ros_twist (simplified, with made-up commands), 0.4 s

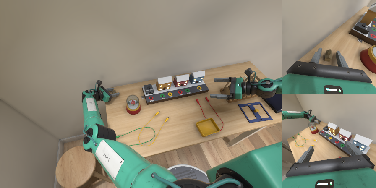R 502 -176 218, 57 69 -44, 77 -63 0, 110. L 769 357 25, 43 -74 -51, -86 -50 0, 50. Base. Camera 135 318 817, 58 -14 -81, -25 -97 -1

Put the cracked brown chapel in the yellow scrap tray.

right_twist: {linear: {x: 0.000, y: 0.000, z: 0.000}, angular: {x: 0.00, y: 0.00, z: 0.00}}
right_gripper: {position: 0.110}
left_twist: {linear: {x: 0.000, y: 0.000, z: 0.000}, angular: {x: 0.00, y: 0.00, z: 0.00}}
left_gripper: {position: 0.016}
cmd_vel: {linear: {x: 0.000, y: 0.000}, angular: {z: 0.000}}
